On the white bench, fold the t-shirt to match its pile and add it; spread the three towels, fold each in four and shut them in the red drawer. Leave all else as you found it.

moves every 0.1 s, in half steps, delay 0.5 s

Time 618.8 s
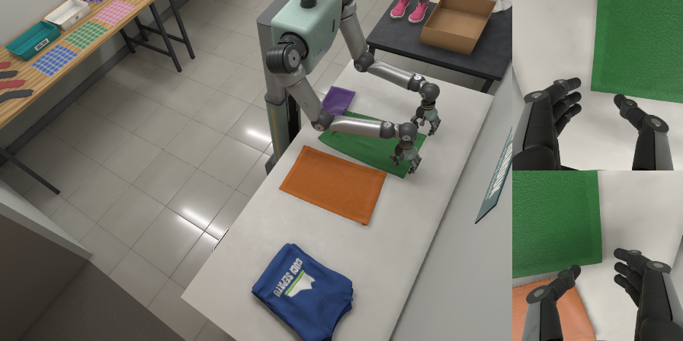C557 R625848459515598489581482445051t500465645i523533647m500533647r477533647e532797497 L661847511514599491418516555049t500534645i523467647m500467646r477467647e593796583

R500506500502500503500 L500506500502500503500
R500512500505500507500 L500514500505500507500
R500518500506500508500 L502520499506500508500
R497520499507500510500 L501522502507502510500
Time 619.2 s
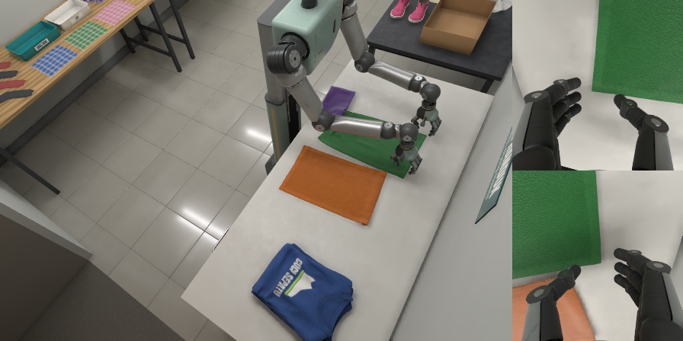C557 R625848459515598489581482445051t500465645i523533647m500533647r477533647e532797497 L661847511514599491418517555049t500534645i523467647m500467646r477467647e593796583

R497522499508502512500 L501524502507502510500
R498524501511502512500 L501526502508500512500
R500524500510500510500 L503526501508500512500
R500522500508500512500 L501524502507502510500
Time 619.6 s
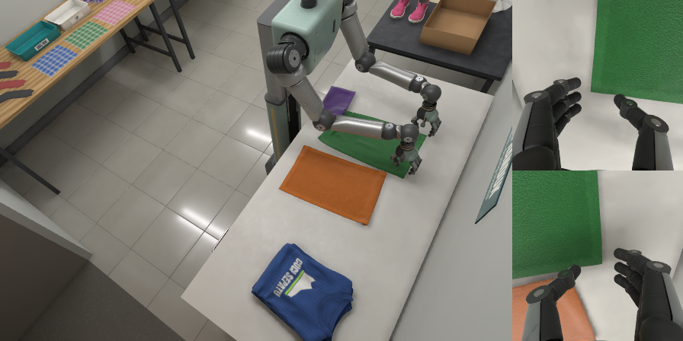C557 R625851458510599492582487444051t500465645i523533647m500533647r477533647e535796497 L661850510509599494418511556049t500534645i523467647m500467646r477467647e595795581

R498518501507500510500 L499520503506502508500
R497512502505500507500 L499514503506500505500
R497506502502500503500 L498506501
L498500501501500502500
